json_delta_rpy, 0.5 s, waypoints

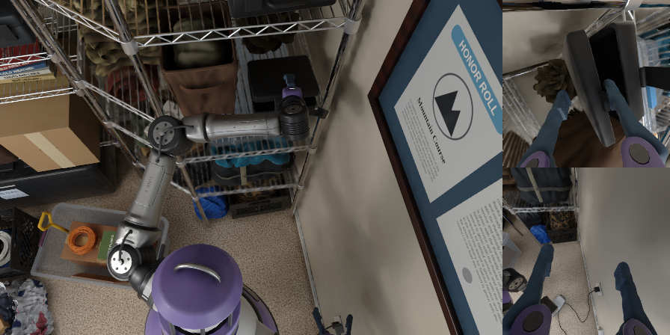R 275 -278 909, 68 40 -61, 41 -90 -14, 100. L 663 184 1343, 68 46 -56, -44 -35 -82, 56. Camera 89 -93 2257, 32 23 -92, 57 -82 -1

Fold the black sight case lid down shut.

{"right": {"position": {"x": 0.1, "y": 0.0, "z": 0.0}}, "left": {"position": {"x": -13.2, "y": -13.3, "z": -26.8}, "rotation": {"roll": 0.6, "pitch": 1.2, "yaw": -0.1}}}
